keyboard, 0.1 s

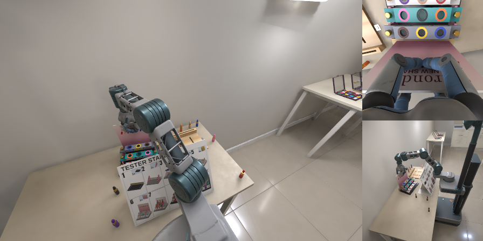R -287 551 594, 2 99 10, -84 -4 55, 7, tips 0 -12 156, 12 0 156, 0 14 156, -14 0 157. Base. Camera 759, 0 63 78, 100 0 0

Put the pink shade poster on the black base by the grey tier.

> x7
